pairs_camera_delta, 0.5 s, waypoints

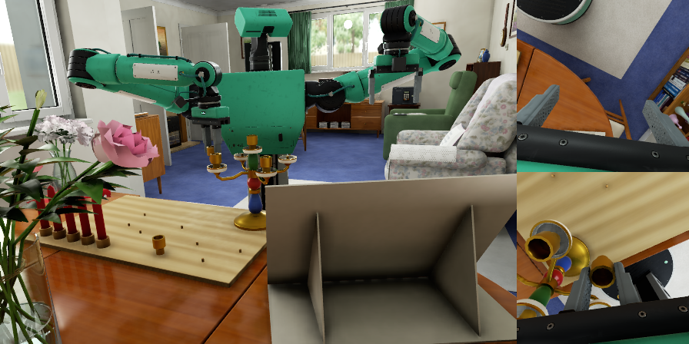R -131 -66 1046, 5 97 26, -76 -13 64, 29. L 383 -206 1024, 4 96 26, 99 -2 -11, 110. Base. Camera 427, -5 -96 -26

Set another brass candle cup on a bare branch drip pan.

R: position x=+79 y=-48 z=+6 rotation rx=-1.7 ry=-38.4 rz=-10.2 grip=-12 | L: position x=+0 y=+0 z=+0 rotation rx=+0.0 ry=+0.0 rz=+0.1 | base forward=+0 left=+0 turn_left=+0.0
